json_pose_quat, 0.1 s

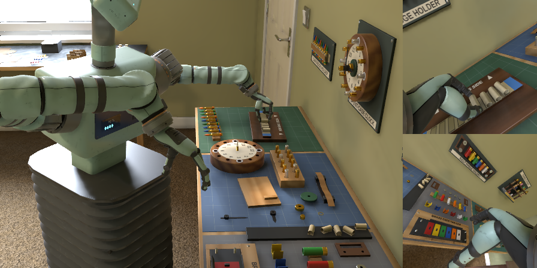R 468 -148 276, 1 0 -100, 99 17 1, 81, tips 13 -10 103, 18 89 104, 3 90 105. L 165 686 47, 20 -24 -95, -78 -63 -1, 9, tips 14 -23 104, 13 -52 106, 6 -37 56. Base. Camera 1002 -752 753, -57 70 -42, 78 63 -1
{"right": {"position": [0.468, -0.148, 0.276], "rotation": [0.003, 0.643, 0.766, 0.002], "gripper": 0.081, "thumb": [0.013, -0.010, 0.103], "index": [0.018, 0.089, 0.104], "middle": [0.003, 0.090, 0.105]}, "left": {"position": [0.165, 0.686, 0.047], "rotation": [0.065, 0.890, -0.428, 0.143], "gripper": 0.009, "thumb": [0.014, -0.023, 0.104], "index": [0.013, -0.052, 0.106], "middle": [0.006, -0.037, 0.056]}, "base": [0.000, 0.000, 0.000]}

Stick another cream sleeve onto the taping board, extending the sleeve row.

{"left": {"position": [0.164, 0.687, 0.039], "rotation": [0.064, 0.891, -0.427, 0.142], "gripper": 0.000, "thumb": [0.015, -0.029, 0.103], "index": [0.014, -0.046, 0.104]}}
